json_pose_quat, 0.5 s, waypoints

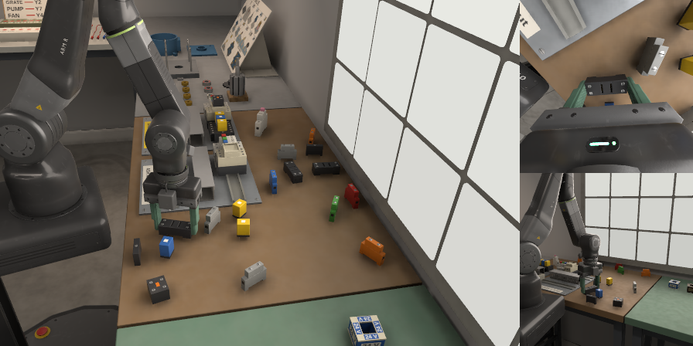R 304 -192 877, 0 0 -100, 83 -56 0, 71. Base. Camera 135 -936 1494, 37 76 -54, 90 -43 3
{"arm": {"position": [0.304, -0.192, 0.877], "rotation": [0.000, -0.885, -0.466, 0.001], "gripper": 0.071}, "base": [0.000, 0.000, 0.000]}

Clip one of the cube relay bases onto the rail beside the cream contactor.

{"arm": {"position": [0.357, -0.151, 0.947], "rotation": [-0.001, -0.859, -0.513, 0.002], "gripper": 0.061}}
